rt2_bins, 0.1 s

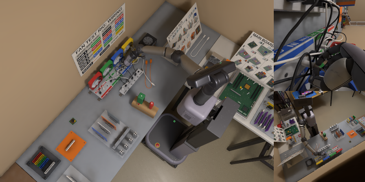R 657 -82 860, 57 12 -81, -21 98 0, 1, tips 15 29 90, 17 48 92, 6 37 59, -8 34 53. Base. Camera 123 568 2443, 18 -32 -93, -80 -60 5

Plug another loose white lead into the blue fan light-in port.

0 128 128 126 129 129 128 255 128 128 128 128 128 128 128 128 128 128 128 127 128 128 128
